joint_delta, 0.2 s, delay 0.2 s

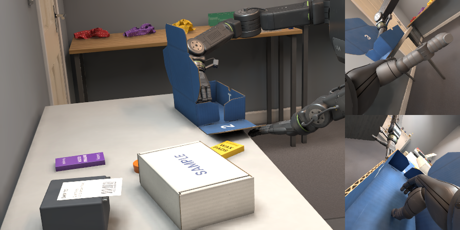R joints 85 21 -99 62 134 -54 -69, 582 -4 820, 0 15 -99, -4 99 15, 48, tips 13 9 105, 17 70 105, 3 70 105, -10 70 102, -23 72 91. L joints 77 78 -115 120 74 -6 -8, 418 214 740, 18 -23 -96, -61 74 -29, 81, tips 102 0 26, 23 -121 81, 3 -128 86, -14 -122 82, -32 -104 71. Torso joints 608. Base. Camera 830 1513 1270, -9 -95 -29, -99 11 -7

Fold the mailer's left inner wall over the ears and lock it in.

R482502506495506505485504t508496501i500500500m500500500r500500500l500500500 L573513494509669428362500t500500500i500500500m500499500l499499500 T499 B500500500
